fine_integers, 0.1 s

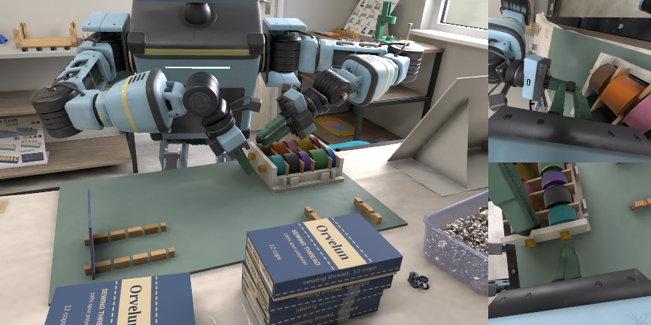R 456 110 52, -13 48 -87, 97 25 0, 0. L 403 155 102, 32 -81 -49, -21 45 -87, 17. Base. Camera 1252 16 454, -89 10 -44, 9 100 2
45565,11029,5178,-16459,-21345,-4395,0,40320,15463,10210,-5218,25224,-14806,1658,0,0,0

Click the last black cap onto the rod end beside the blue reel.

45368,11805,4898,-16459,-21339,-4434,0,39802,19320,10147,-7585,25051,-14942,0,0,1,0
